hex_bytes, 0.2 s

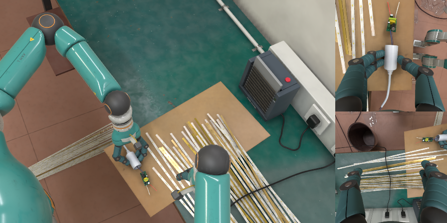R 146 998 341, 0 100 0, -49 0 87, 126, tips 0 -75 146, 12 74 147, -12 74 147. L -29 1191 536, 19 94 -29, -85 0 -53, 24, tips 0 21 145, 12 -21 147, -12 -21 147. Camera 1215, 6 86 51, 100 -7 0

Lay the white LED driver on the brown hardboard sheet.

800800800800800800000800800800800800800800800800800800800800800800C6680086681A8007AD80F8007A7811
